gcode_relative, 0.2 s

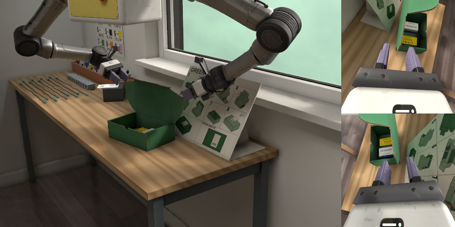R 222 -149 992, 2 87 -50, 100 0 4, 40. L 224 261 992, 3 -87 -50, -100 -1 -4, 40. Base. Camera -932 -1156 1421, 68 66 -31, 69 -73 -3

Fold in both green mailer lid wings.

T1 G91 G1 X-6.2 Y17.6 Z-10.3 A-0.2 B-1.0 C-0.9 S39.6
T2 G91 G1 X-4.3 Y-16.9 Z-11.4 A-0.1 B-1.0 C0.9 S40.3
